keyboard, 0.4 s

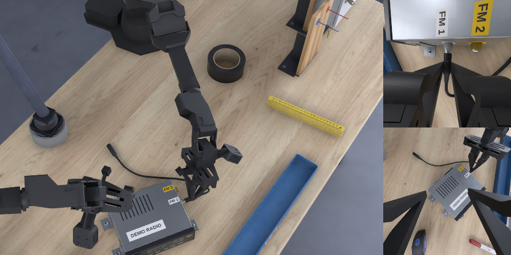R -128 1268 662, 29 84 47, 94 -16 -30, 66. L 57 1436 747, -10 90 -43, -37 36 86, 10. Camera 1481, 3 83 56, 100 -4 0

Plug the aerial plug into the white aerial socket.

L> a1 s1 i4 j2 x10
